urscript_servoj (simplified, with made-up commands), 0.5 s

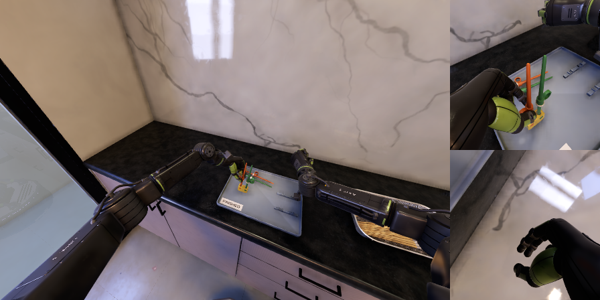R joints 51 60 -76 95 -23 -58 21, 603 -452 135, 49 -86 -15, 87 49 -1, 18, tips 15 31 124, 23 63 125, 7 63 125, -10 40 66, -21 39 59. L joints 65 5 -67 57 86 -53 0, 548 -128 94, -33 -35 -88, -69 72 -3, 2, tips 17 -35 124, 16 -60 125, 7 -44 66, -10 -42 59, -22 -41 53. Torso joints 451. Base. Camera 110 -11 606, 78 -8 -62, -10 -100 0
right: servoj([0.8964, 1.0476, -1.3204, 1.6626, -0.4073, -1.0209, 0.3714])
right: rq_move(208)
right: set_thumb([0.015, 0.031, 0.124])
right: set_index([0.023, 0.063, 0.125])
right: set_middle([0.007, 0.063, 0.125])
right: set_ring([-0.010, 0.040, 0.066])
right: set_little([-0.021, 0.039, 0.059])
left: servoj([1.1348, 0.0788, -1.1665, 0.9900, 1.5015, -0.9336, 0.0058])
left: rq_move(250)
left: set_thumb([0.017, -0.035, 0.124])
left: set_index([0.016, -0.060, 0.125])
left: set_middle([0.007, -0.044, 0.066])
left: set_ring([-0.010, -0.042, 0.059])
left: set_little([-0.022, -0.041, 0.053])
set_torso([0.451])
set_base([0.000, 0.000, 0.0000])

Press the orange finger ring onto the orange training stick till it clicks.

right: servoj([0.8966, 1.0465, -1.3204, 1.6603, -0.4073, -1.0197, 0.3716])
right: set_index([0.023, 0.064, 0.125])
right: set_middle([0.007, 0.064, 0.125])
left: servoj([1.1289, 0.0733, -1.1552, 0.9513, 1.5161, -0.9364, -0.0384])
left: rq_move(255)
left: set_thumb([0.018, -0.040, 0.123])
left: set_index([0.017, -0.054, 0.124])
left: set_little([-0.021, -0.041, 0.053])
set_base([0.000, 0.000, -0.0001])
